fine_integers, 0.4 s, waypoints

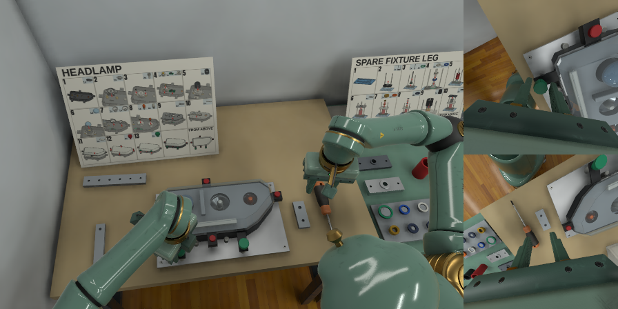R 429 -162 174, 1 0 -100, 55 84 1, 36. L 487 192 68, 0 0 -100, 55 -84 0, 35. Base. Camera 184 248 902, 49 -30 -82, -48 -88 4
42922,-16197,17388,8952,30049,60,3633,48658,19207,6845,-30066,-8975,-42,3529,0,0,0

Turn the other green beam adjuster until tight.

42916,-16202,17394,8952,30047,58,3633,48553,19105,6835,-22822,-21527,-112,3529,-3,3,0
